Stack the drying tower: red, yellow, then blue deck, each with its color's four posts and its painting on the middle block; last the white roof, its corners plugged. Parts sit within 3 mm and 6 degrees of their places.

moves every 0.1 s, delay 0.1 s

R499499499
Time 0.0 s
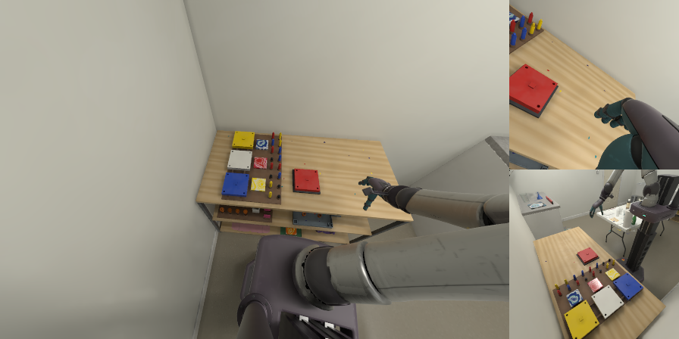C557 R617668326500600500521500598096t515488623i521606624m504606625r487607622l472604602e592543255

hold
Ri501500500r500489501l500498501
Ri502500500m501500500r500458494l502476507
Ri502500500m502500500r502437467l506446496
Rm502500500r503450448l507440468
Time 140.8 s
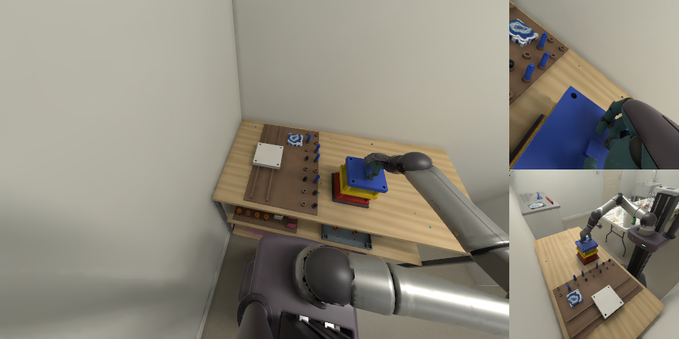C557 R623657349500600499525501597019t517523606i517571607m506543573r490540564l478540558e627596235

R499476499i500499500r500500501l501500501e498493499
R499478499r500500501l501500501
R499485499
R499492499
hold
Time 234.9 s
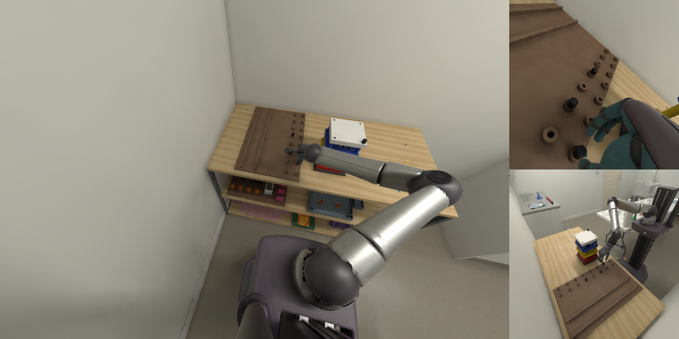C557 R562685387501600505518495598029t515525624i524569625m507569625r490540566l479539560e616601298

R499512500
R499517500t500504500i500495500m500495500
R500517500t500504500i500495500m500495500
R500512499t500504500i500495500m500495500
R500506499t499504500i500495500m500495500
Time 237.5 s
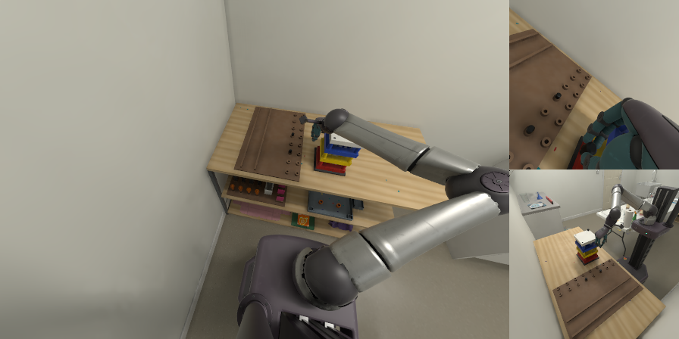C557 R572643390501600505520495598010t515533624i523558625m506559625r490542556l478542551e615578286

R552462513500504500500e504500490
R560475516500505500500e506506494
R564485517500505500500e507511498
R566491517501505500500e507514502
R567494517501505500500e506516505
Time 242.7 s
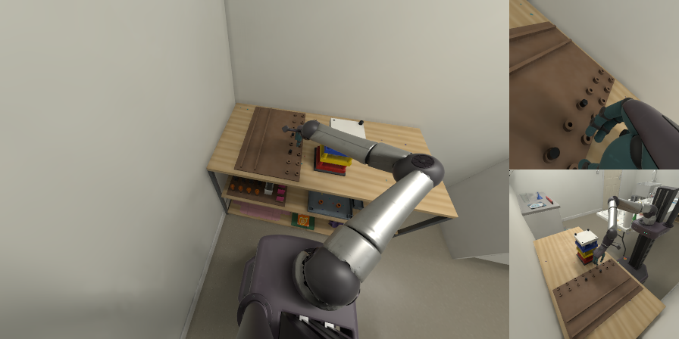C557 R558675407501600505516495599030t515524624i524569625m506569625r490540566l478539559e607598309

R490522499
R495510499
hold
hold
hold
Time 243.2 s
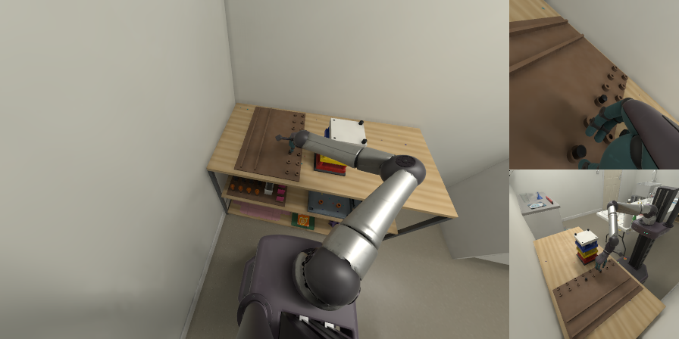C557 R553685407501600506515494599030t515524624i524569625m506569625r490540566l478539559e605604313

R500505500t500505500i500495500m500495500
R500512500
R500517500i500495500m500495500
R500517500t500504500i500495500m500495500
R500511500t500504500i500495500m500495500
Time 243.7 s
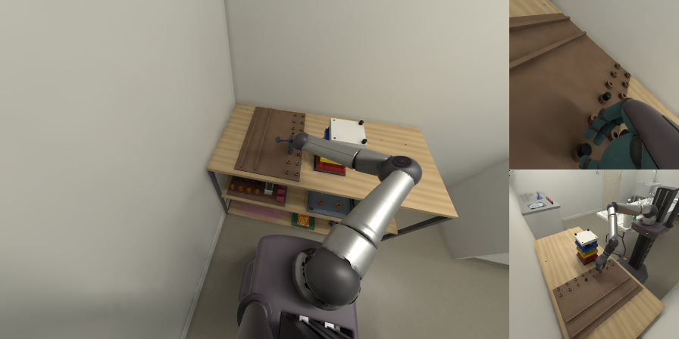C557 R553690407501600506515494599020t515529624i524564625m506564625r490540566l478539559e605605314

R500506499t500504500i500495500m500495500
Rt500504500i500495500m500495500
Rt500499500i500495500m500500499
Rt500503499i499499499m500498499l501500500
Rt500508498i499498499m500496498r500500498l501500499
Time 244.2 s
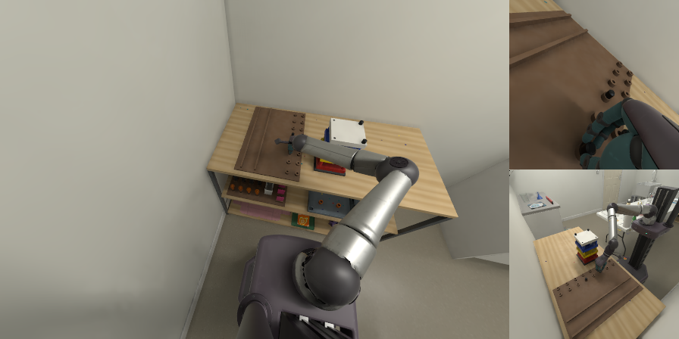C557 R553692408501600506515494599012t515531625i525557626m506560625r490540566l478539559e604607314

Rt500509497r500500497l501500497
Ri499497499r500500497
Rt500507498r500500497l501500497
Ri499496498r500500497
R500493499r500500497l500500498
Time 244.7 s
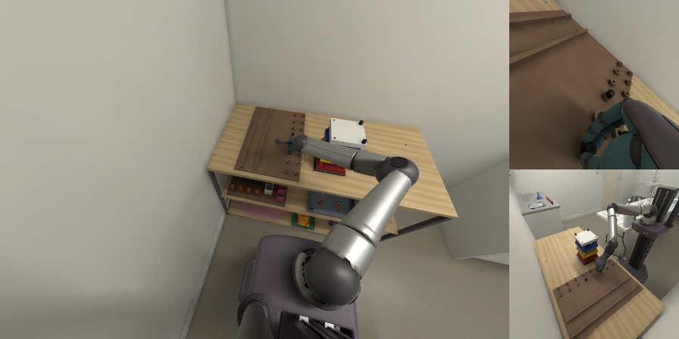C557 R553692407501600506515494599011t515533624i524558625m506559625r490540562l479539556e604607314

R500483499
R503469497i499497499r500500497l500500498e504483493
R508455494e507476488
R514445490500501500500e511468480
R519441486500502500500r500501499l500501499e513463474
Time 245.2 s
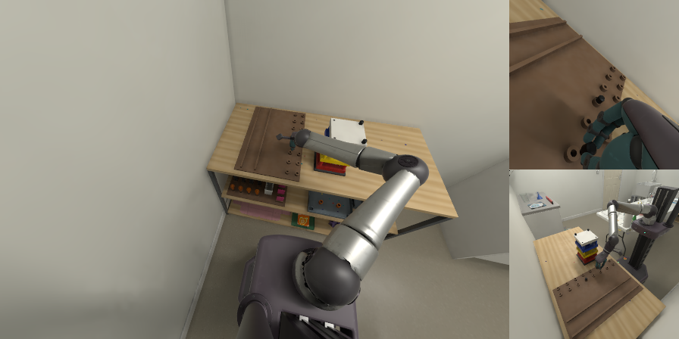C557 R554681406501600506515494599011t515533624i524558625m506559625r490540558l479539553e606602312

R523441483500503500500e513463471
R525442481e513465468
R526442481499503500500t500508498r499501499l500501499e511467467
R526442481499503500500t501509498m500495498e510469466
R527442481t501510497i499496499m500494498r500501499l500501499e508471466
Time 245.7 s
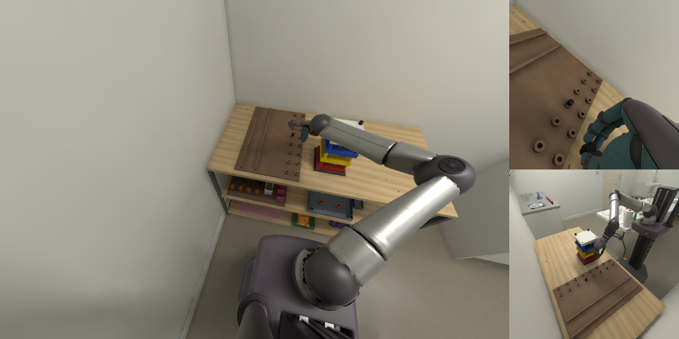C557 R564657400501600506519494598011t515533624i523558625m506559625r490541557l478541552e611587300

R527443480500503500500t501511497i499495499r500501499e507473465
R530446478500503500500e507476463
R534450475500504500500t500510497m500494497r500501499e508479461
R539457473500504500500e509483458
R543466470500505500500e510488456
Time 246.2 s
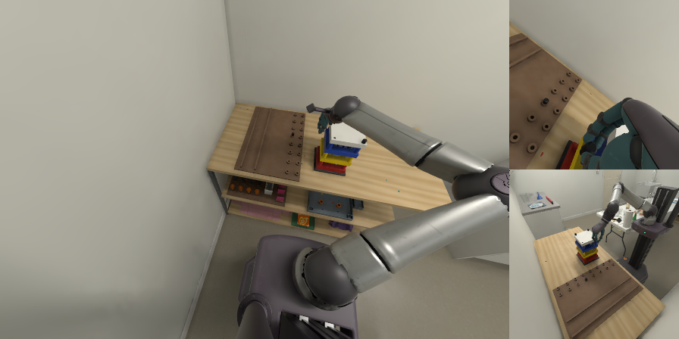C557 R577634391502600506523494597010t516533624i524558626m506559625r490542556l478542551e615576284

R539483472500504501500e510496463
R527502480e509502475
R515512489e506505488
R506512495499501500500e503504497
R501505498
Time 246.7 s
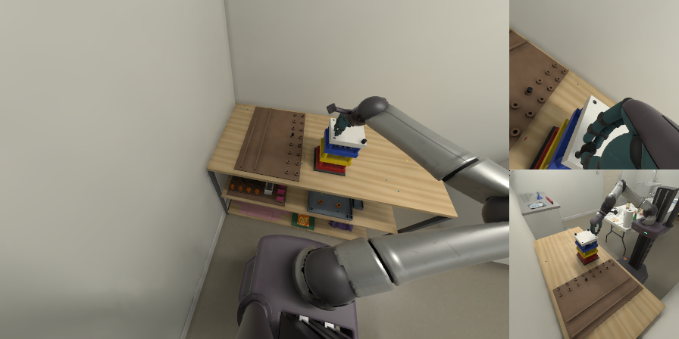C557 R590631383501600506527494596010t516533624i524558626m506559625r490543556l478542551e618574271

hold
hold
hold
R499501500
R499503500
R499505500
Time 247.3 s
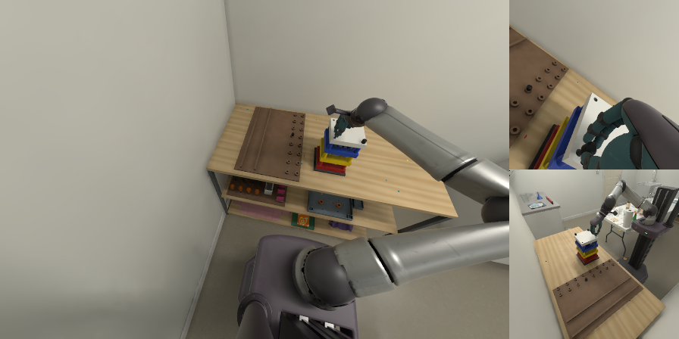C557 R590632383501600505528495596010t516533624i524558626m506559625r490543556l478542551e618574271

R499505500
R499506500
R499506499
R499507499
R499506498
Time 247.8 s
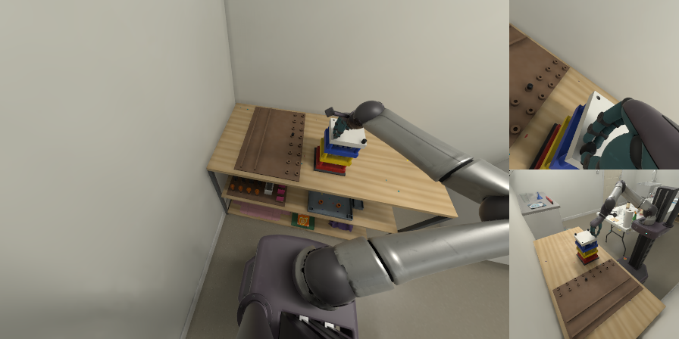C557 R590635383501600505528495596010t516533624i524558626m506559625r490543556l478542551e619575271

R499504499
hold
R500500499
hold
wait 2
Rt500508498i500496499m500496499
